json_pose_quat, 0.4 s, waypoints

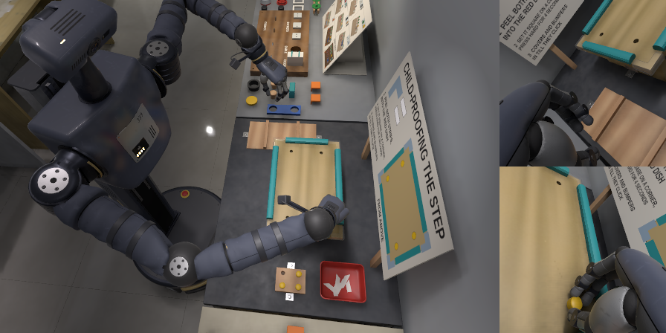R 645 34 150, -1 1 -100, 24 97 1, 10, tips 15 33 124, 24 59 125, 6 57 125, -10 42 58, -22 41 53. L 356 401 201, 0 0 -100, -99 16 0, 25, tips 15 -27 124, 24 -67 126, 6 -67 125, -10 -40 66, -22 -39 59. Base. Camera 646 -363 1035, -26 47 -85, 92 38 -7
{"right": {"position": [0.645, 0.034, 0.150], "rotation": [0.006, -0.122, -0.992, -0.004], "gripper": 0.010, "thumb": [0.015, 0.033, 0.124], "index": [0.024, 0.059, 0.125], "middle": [0.006, 0.057, 0.125], "ring": [-0.010, 0.042, 0.058], "little": [-0.022, 0.041, 0.053]}, "left": {"position": [0.356, 0.401, 0.201], "rotation": [0.001, 0.648, -0.762, -0.002], "gripper": 0.025, "thumb": [0.015, -0.027, 0.124], "index": [0.024, -0.067, 0.126], "middle": [0.006, -0.067, 0.125], "ring": [-0.010, -0.040, 0.066], "little": [-0.022, -0.039, 0.059]}, "base": [0.000, 0.000, 0.000]}

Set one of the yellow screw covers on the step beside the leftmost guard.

{"right": {"position": [0.645, 0.034, 0.147], "rotation": [0.005, -0.123, -0.992, -0.003], "gripper": 0.000, "thumb": [0.015, 0.036, 0.124], "index": [0.023, 0.056, 0.124], "middle": [0.006, 0.056, 0.124], "ring": [-0.010, 0.041, 0.061], "little": [-0.021, 0.040, 0.055]}, "left": {"thumb": [0.015, -0.028, 0.124], "middle": [0.006, -0.066, 0.125], "little": [-0.021, -0.039, 0.059]}}
